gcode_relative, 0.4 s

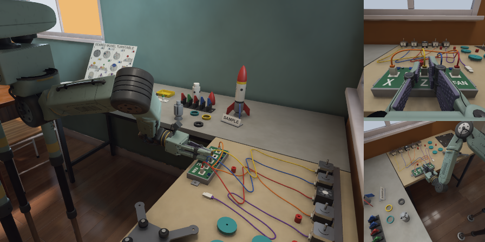R 748 82 48, 93 -35 -8, -35 -94 0, 18. Base. Camera 766 -619 502, -14 89 -43, 99 16 1

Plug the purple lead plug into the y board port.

G91 G1 X-9.5 Y1.8 Z19.0 A3.5 B8.6 C0.0 S29.1
